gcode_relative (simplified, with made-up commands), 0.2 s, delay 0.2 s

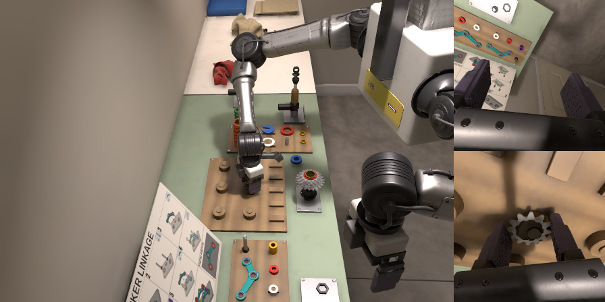R 437 -126 30, 0 0 -100, -23 97 0, 53. L 371 499 433, 0 0 -100, 0 100 0, 94. Base. Camera 651 876 1040, -11 -76 -64, -98 19 -6

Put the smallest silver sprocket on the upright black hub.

T1 G91 G1 X-0.3 Y-0.3 Z6.3 A0.0 B0.0 C0.0 S40.8
